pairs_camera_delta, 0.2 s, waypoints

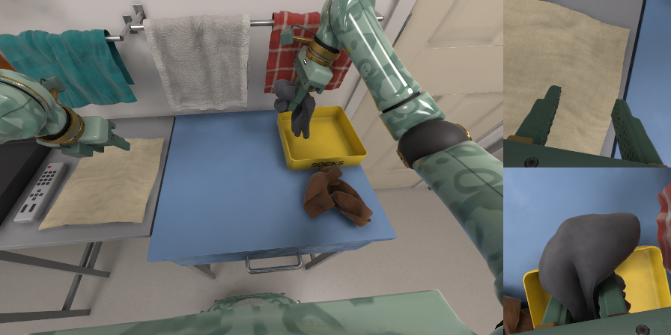R 105 -173 516, -35 56 75, -9 -82 57, 18. L -342 -51 470, -4 17 99, 100 -8 5, 52. Base. Head -5 55. Camera 1282, 0 -57 -82

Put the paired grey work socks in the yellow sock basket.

R: position x=+12 y=+14 z=+23 rotation rx=+0.1 ry=+0.0 rz=+0.0 grip=-2 | L: position x=+0 y=+0 z=+0 | base forward=+0 left=+0 turn_left=+0.0
